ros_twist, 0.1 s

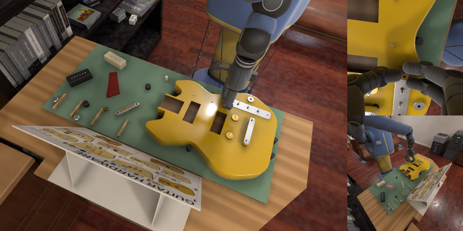R 624 170 63, 1 0 -100, -96 -26 -1, 2, tips 0 -16 159, 15 5 158, -15 13 160. Base. Camera 1154 244 716, -47 -24 -85, -56 82 8

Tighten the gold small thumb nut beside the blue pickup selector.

twist: {linear: {x: -0.013, y: 0.001, z: 0.000}, angular: {x: 0.01, y: 0.00, z: -1.88}}
gripper: {position: 0.000}
thumb: {thumb_x: 0.000, thumb_y: 0.000, thumb_z: 0.000}
index: {index_x: 0.000, index_y: 0.000, index_z: 0.000}
middle: {middle_x: 0.000, middle_y: 0.000, middle_z: 0.000}
cmd_vel: {linear: {x: 0.000, y: 0.000}, angular: {z: 0.00}}
